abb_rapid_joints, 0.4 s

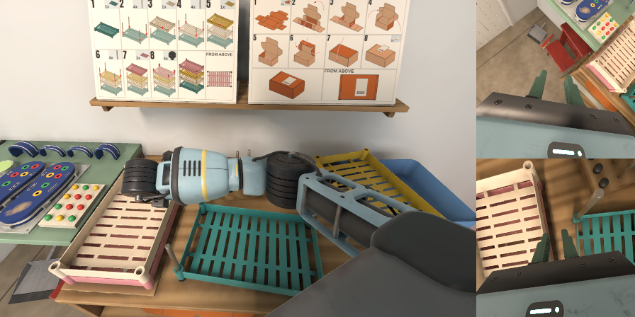R joints 92 7 -82 74 -138 94 95, 598 -42 147, 41 -25 -88, -49 -87 2, 24. L joints 58 126 -46 134 -91 36 33, 368 494 334, 60 5 -80, 8 -100 0, 35. Torso joints 456. Base. Head -27 40. Camera 159 -39 631, 68 -35 -64, -45 -89 0
T_ROB_R: MoveAbsJ [91.7,6.5,-82.4,74.4,-138.1,93.9,94.5], vmax, fine, tool0;
T_ROB_R: g_MoveTo 23.7;
T_ROB_L: MoveAbsJ [58.3,126.2,-46.4,133.6,-91.1,35.6,32.9], vmax, fine, tool0;
T_ROB_L: g_MoveTo 35.1;
Set_torso [455.8];
Set_base [0.0,0.0,0.0];
Set_head [-27.0,40.1];

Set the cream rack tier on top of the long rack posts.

T_ROB_R: MoveAbsJ [91.5,-1.2,-83.0,62.9,-139.4,90.1,93.7], vmax, fine, tool0;
T_ROB_L: MoveAbsJ [58.3,126.2,-46.4,133.6,-91.0,35.5,32.8], vmax, fine, tool0;
Set_base [0.0,0.1,0.0];
Set_head [-26.9,40.2];
